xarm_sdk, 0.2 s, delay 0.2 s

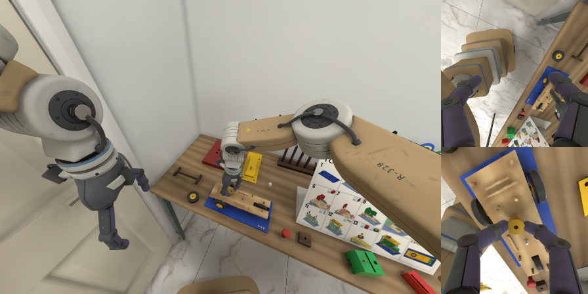R 442 -99 844, 0 -1 -100, 54 -84 1, 18, tips 0 -16 145, 0 19 146. L 270 150 1095, 1 0 -100, 100 -8 1, 100, tips 0 59 146, 0 -58 146. Base. Head -7 41. Camera 104 -10 1400, 75 -9 -66, -12 -99 0
right.set_servo_cartesian([442.4, -98.5, 844.4, 179.4, 0.2, 32.4])
right.set_gripper_position(122)
right.move_thumb(0.0, -15.6, 145.4)
right.move_index(0.0, 19.1, 146.2)
left.set_servo_cartesian([269.7, 150.0, 1094.7, 179.7, 0.0, 85.1])
left.set_gripper_position(677)
left.move_thumb(0.0, 59.0, 145.8)
left.move_index(0.0, -58.0, 146.2)
base.move(0.0, 0.0, 0.0)
head.move(-7.1, 40.9)

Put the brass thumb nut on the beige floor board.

right.set_servo_cartesian([442.0, -98.4, 835.5, 179.4, 0.2, 32.4])
right.set_gripper_position(23)
right.move_thumb(0.0, -0.5, 139.0)
right.move_index(0.0, -5.1, 136.0)
left.set_servo_cartesian([269.9, 150.0, 1094.6, 179.7, -0.1, 85.1])
left.set_gripper_position(676)
left.move_thumb(0.0, 59.3, 145.8)
left.move_index(0.0, -57.9, 146.3)
